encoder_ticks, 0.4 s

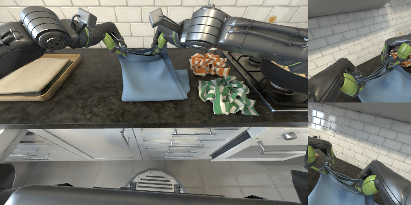R joints 109 32 -87 111 51 -58 89, 529 26 1074, 34 45 -83, 89 13 43, 0, tips 13 36 125, 20 50 126, 4 52 126, -13 47 122, -28 86 110. L joints 101 61 -78 118 67 -50 64, 521 141 1073, 33 -46 -82, -90 12 -43, 1, tips 16 -30 124, 21 -46 124, 7 -45 125, -12 -43 119, -28 -88 110. Torso joints 302. Base. Head 3 50. Camera 99 5 1266, 64 3 -77, 5 -100 0
3283,2416,1053,3312,2634,1385,3065,0,13,36,125,20,50,126,4,52,126,-13,47,122,-28,86,110,3195,2740,1162,3389,2809,1477,2781,1,16,-30,124,21,-46,124,7,-45,125,-12,-43,119,-28,-88,110,302,0,0,2048,2082,2617

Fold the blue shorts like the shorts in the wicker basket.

3279,2369,1035,3162,2788,1425,2950,0,20,72,106,19,29,116,5,40,119,-13,47,122,-28,86,110,3187,2680,1151,3251,2937,1453,2681,0,19,-61,111,19,-29,115,5,-37,120,-11,-44,120,-28,-88,110,302,0,0,2048,2081,2616
